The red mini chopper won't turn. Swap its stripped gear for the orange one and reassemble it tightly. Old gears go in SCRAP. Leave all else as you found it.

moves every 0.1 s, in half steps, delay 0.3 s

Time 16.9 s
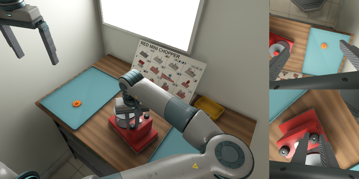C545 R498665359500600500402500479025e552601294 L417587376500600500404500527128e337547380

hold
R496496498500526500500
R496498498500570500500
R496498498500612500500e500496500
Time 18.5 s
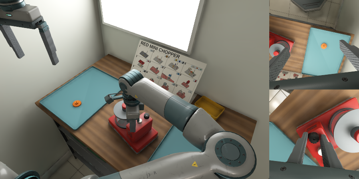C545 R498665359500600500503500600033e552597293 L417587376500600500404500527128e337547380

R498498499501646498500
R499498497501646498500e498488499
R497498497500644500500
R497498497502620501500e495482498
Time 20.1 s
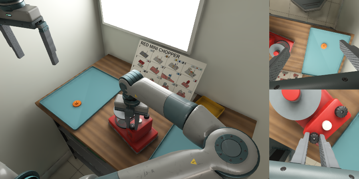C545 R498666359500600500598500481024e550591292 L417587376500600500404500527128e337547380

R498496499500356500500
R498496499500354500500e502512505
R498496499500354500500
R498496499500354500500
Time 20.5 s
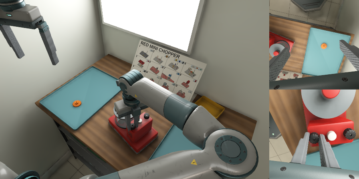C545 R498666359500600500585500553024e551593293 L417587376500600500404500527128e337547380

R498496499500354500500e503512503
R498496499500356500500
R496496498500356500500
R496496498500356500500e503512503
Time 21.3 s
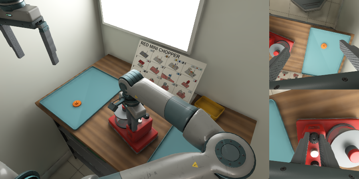C545 R498665359500600500439500579024e552598294 L417587376500600500404500527128e336547380

R499496497500354500500e500510504
R499496497498380499500
R499496497498424499500
hold
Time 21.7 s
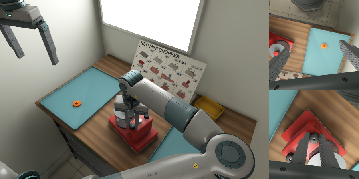C545 R498665359500600501400500507024e552600294 L417587376500600500404500527128e336547380

hold
R499496497500498500500
hold
hold
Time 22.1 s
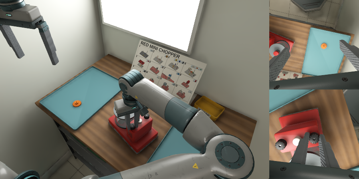C545 R498665359500600500406500465024e553601294 L417587376500600500404500527128e336547380

R499496497500502500510
R499496497500502500508
hold
R496498498
R496498500500508500500 L496498498
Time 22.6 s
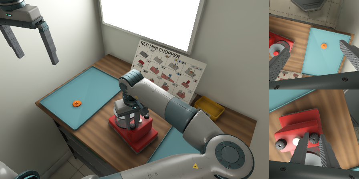C545 R498665359500600500407500464026e553601294 L417587376500600500404500527128e336547380

R496498500500546500500
R496498498500590500500e497492503
R496498498500624500500
R499498497500640500500
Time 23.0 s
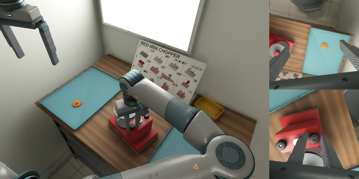C545 R498665359500600500406500465032e553601294 L417587376500600500404500527128e337547380

R499498497500644500500e496486500
R498498499500646500500
R496498498500646500500
R496498498500646500500e497488501
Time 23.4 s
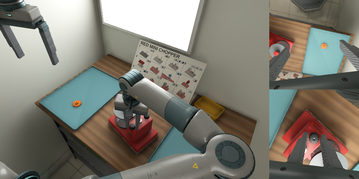C545 R498665359500600500406500534032e552600294 L417587376500600500404500527128e337547380

R496498498500644500500
R498496499500644500500
R498496499500644500500e496486500
R498498499500646500500
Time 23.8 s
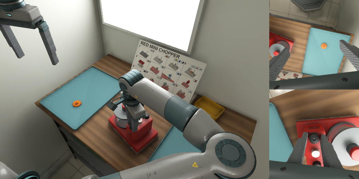C545 R498665359500600500463500593032e552598293 L417587376500600500404500527128e337547380

R498498499501646498500
R496498498501646498500e497488501
R496498498501644498500
R496498498500644500500e496484498
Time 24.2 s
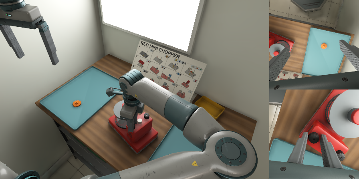C545 R498665359500600500534500594032e551595293 L417587376500600500404500527128e337547380

R499498497500646500500
R499496497500646500500e496486498
R498496499501646498500
R496498498501644498500e496482500
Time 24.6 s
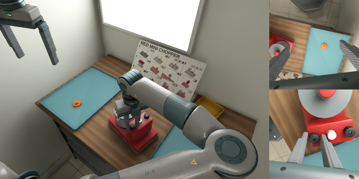C545 R498665359500600500596500528032e551593293 L417587376500600500404500527128e337547380

R496498498501644498500
R496498498500646500500e494482499
R496498498500646500500
R498498499500646500500
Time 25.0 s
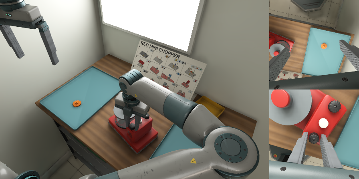C545 R498665359500600500585500447032e550591293 L417587376500600500404500527128e337547380

R498498499501644498500e496482500
R498498499501638498500
R498496499501598498500
R496498498500554500500
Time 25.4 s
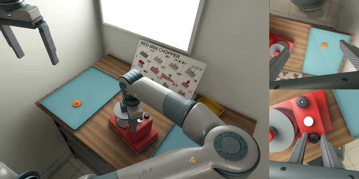C545 R498665359500600500517500401032e549588292 L417587376500600500404500527128e337547380

hold
R499498497500506500482
hold
hold
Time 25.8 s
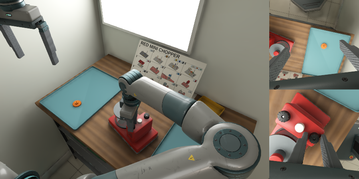C545 R498665359500600500466500406032e549586292 L417587376500600500404500527128e337547380

hold
R498496499500492500500
R498496499500452500500e498500504
R498496499500408500500
R498496499500374500500
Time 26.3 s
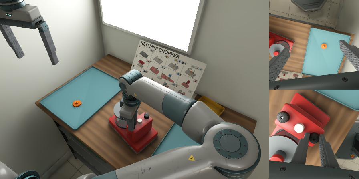C545 R498665359500600500464500407024e549586292 L417587376500600500404500527128e337547380

R498496499500360500500e505514504
R498496499500356500500
R498496499500356500500
R498496499500356500500e505514504
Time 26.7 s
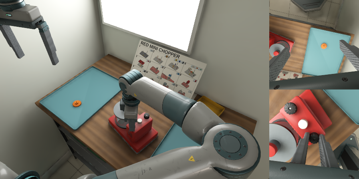C545 R498665359500600500504500400024e549588292 L417587376500600500404500527128e337547380

R498496499500354500500
R498496499500354500500
R498496499500354500500e505516504
R498496499500354500500
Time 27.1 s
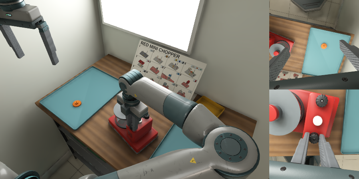C545 R498665359500600500576500435024e550590292 L417587376500600500404500527128e337547380

R498496499500354500500e500506504
R498496499500354500500
R498496499500356500500
R498496499500356500500e503514503
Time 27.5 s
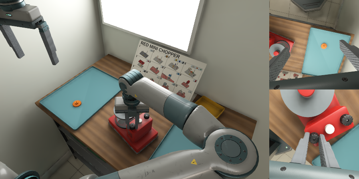C545 R498665359500600500600500503024e551593293 L417587376500600500404500527128e337547380

R498496499500356500500
R498496499500354500500e503512503
R498496499500354500500
R498496499500354500500e500506504
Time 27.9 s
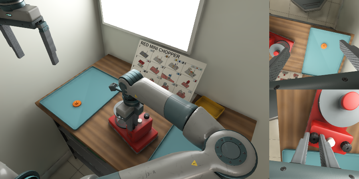C545 R498665359500600500556500583024e551595293 L417587376500600500404500527128e337547380

R498496499500354500500
R498496499500354500500
R498496499498354499500
R498496499498356499500e501510507
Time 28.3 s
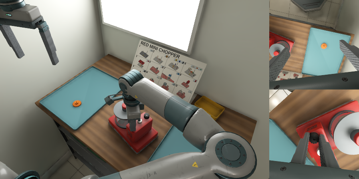C545 R498665359500600500476500597024e552597293 L417587376500600500404500527128e337547380

R498496499500356500500
R498496499500356500500e500506504
R499496497500362500500
R499496497500400500500
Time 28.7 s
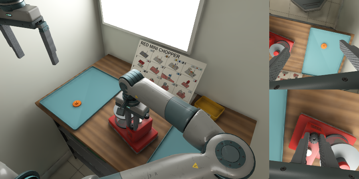C545 R498665359500600500412500547024e552599294 L417587376500600500404500527128e337547380

hold
hold
hold
hold
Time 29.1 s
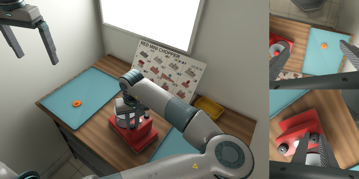C545 R498665359500600500404500473024e552601294 L417587376500600500404500527128e337547380

hold
R498496499500500500510
R498496499500500500509
hold
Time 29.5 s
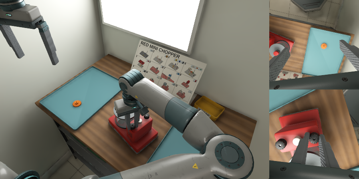C545 R498665359500600500407500464024e553601294 L417587376500600500404500527128e337547380

hold
R497498497500524500500
R497498497500568500500e498492499
R497498497500606500500
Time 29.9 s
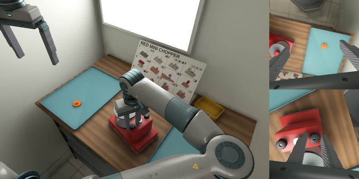C545 R498665359500600500407500464033e553601294 L417587375500600500404500527128e337547380

R496498498501628498500
R496498498501636498500e497488501
R496498498500638500500
R498496499500640500500
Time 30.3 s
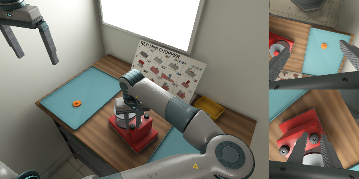C545 R498665359500600500400500493033e552600294 L417587376500600500404500527128e337547380

R498496499500640500500e498488499
R498498499500640500500
R496498498500638500500e496482498
R496498498500638500500
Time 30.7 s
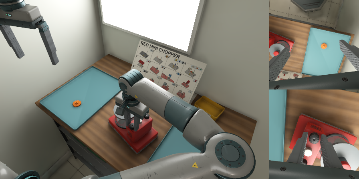C545 R498665359500600500418500558033e552599294 L417587376500600500404500527128e337547380

R498496499501638498500
R498498499501640498500
R498498499501640498500e498488499
R496498498502640501500
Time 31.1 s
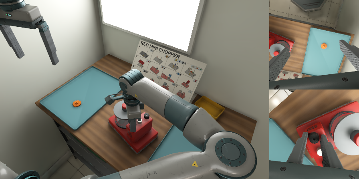C545 R498665359500600500495500600033e552596293 L417587376500600500404500527128e337547380

R496498498502640501500e495482498
R496496498500638500500
R498496499500638500500
R498498499500638500500
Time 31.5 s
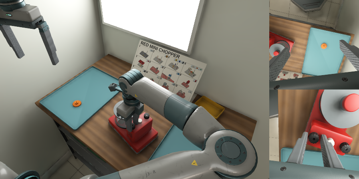C545 R498665359500600500561500579033e551594293 L417587376500600500404500527128e337547380

R498498499501640498500e495484502
R497498497501640498500
R497498497500640500500
R497498497500640500500e496486498
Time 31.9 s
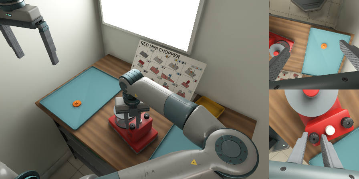C545 R498665359500600500600500501033e551592293 L417587376500600500404500527128e337547380

R498498499500638500500
R498496499500614500500
R498496499500572500500
hold
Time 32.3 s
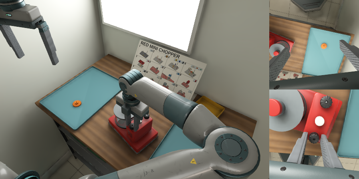C545 R498665359500600500570500429033e550590292 L417587376500600500404500527128e337547380

hold
R496498498501502498481
hold
hold
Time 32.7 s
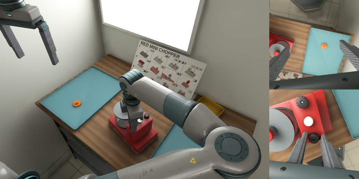C545 R498665359500600500527500404033e550589292 L417587376500600500404500527128e337547380

hold
R496498498500474500500e498496504
R496498498500430500500
R496498498500390500500
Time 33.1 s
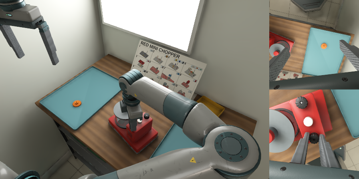C545 R498665359500600500526500403024e550589292 L417587376500600500404500527128e337547380

R496498498500366500500e502512505
R496498498500358500500
R496498498500356500500
R497498497500356500500e502514505
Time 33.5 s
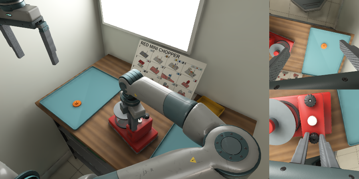C545 R498665359500600500554500416024e550589292 L417587376500600500404500527128e336547380

R497498497500354500500
R497498497500354500500
R499498497500354500500e502514505
R499498497500356500500
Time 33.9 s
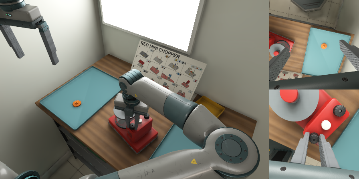C545 R498665359500600500596500472024e550592292 L417587376500600500404500527128e336547380

R499498497500356500500
R499498497500354500500e501512507
R499498497500354500500
R499498497500354500500
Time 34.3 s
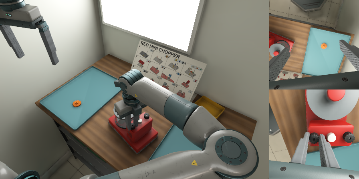C545 R498665359500600500585500553024e551594293 L417587376500600500404500527128e337547380

R498498499500356500500e501512507
R498498499500356500500
R498498499500354500500
R498498499500354500500e502512505
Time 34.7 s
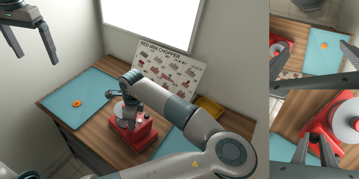C545 R498665359500600500518500598024e552596293 L417587376500600500404500527128e337547380

R498498499500354500500
R498498499500354500500e501506503
R498498499500354500500
R498498499500368500500
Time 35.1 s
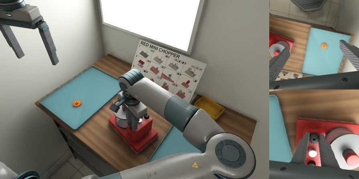C545 R498665359500600500439500579024e552598294 L417587375500600500404500527128e337547380

R498498499500390500500
R498494499500424500500e501504503
R498490499500456500500
R498488499
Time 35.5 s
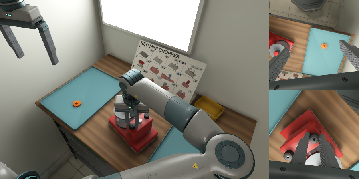C545 R498665359500600500400500498024e552600294 L417587376500600500404500527128e337547380

hold
hold
hold
R496472498
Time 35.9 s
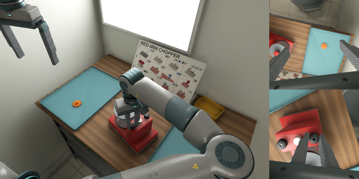C545 R498664359500600500406500465024e552600294 L417587376500600500404500527128e337547380

R500450500503504499500
R516436503503518499500
R539442506501538498500e499480482
R573468513500570500500
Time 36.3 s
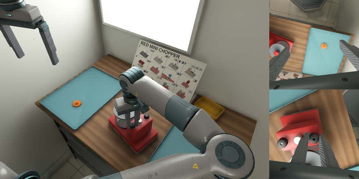C545 R498662359500600500407500464024e552600294 L417587376500600500404500527128e337547380

R601498519500596500500
R619526522500612500500
R625544523500618500500e511530470
R626552526501618498500e509526475
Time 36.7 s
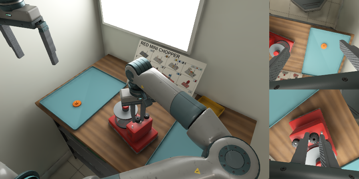C545 R504654360500600500402500482024e552597291 L417587376500600500404500527128e337547380

R625556525501618498500e507526484
R623558524502618496500e505526494
R625558523501618498500e504522495
R625560523501618498500
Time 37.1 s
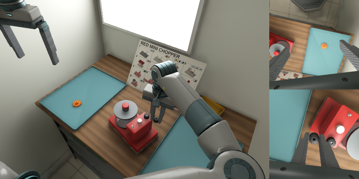C545 R524660364499600500411499546024e554602285 L417587376500600500404500527128e337547380

R625558525501618498500
R625558525502618496500
R624558527500616496500
R622562526500614496500e495514541
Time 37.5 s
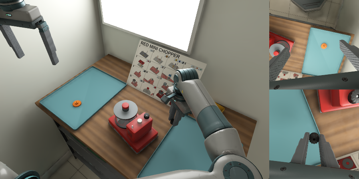C545 R548671369499600500468500595024e555606284 L417587376500600500404500527128e336547380

R618566524501610498500e493516550
R603574520502596496500e493522550
R583580515502578496500e492524547
R550572511502550496500e494526537
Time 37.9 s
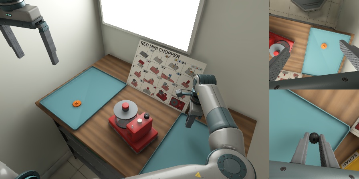C545 R569681373499600499534501594024e555609288 L417587376500600500404500527128e336547380

R524558506
R505536502
hold
hold
